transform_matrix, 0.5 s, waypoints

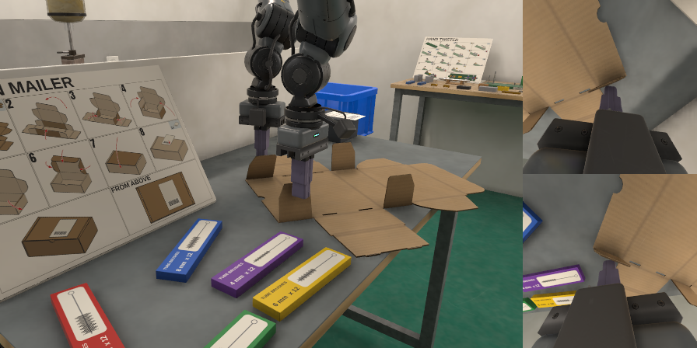R 383 -137 812, 0 0 -100, 66 75 0, 0. L 326 86 811, 0 0 -100, -93 35 0, 0. Base. Camera 263 -841 1099, 6 94 -34, 100 -6 1
right matrix: -0.752 0.659 0.000 0.383 0.659 0.752 -0.002 -0.137 -0.001 -0.002 -1.000 0.812; gripper: 0.000
left matrix: -0.355 -0.935 -0.003 0.326 -0.935 0.355 0.003 0.086 -0.001 0.004 -1.000 0.811; gripper: 0.000
base: 0.000 0.000 0.000

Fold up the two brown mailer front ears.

right matrix: -0.753 0.658 -0.001 0.374 0.658 0.753 0.000 -0.105 0.000 -0.001 -1.000 0.778
left matrix: -0.355 -0.935 -0.001 0.334 -0.935 0.355 0.000 0.054 0.000 0.001 -1.000 0.778
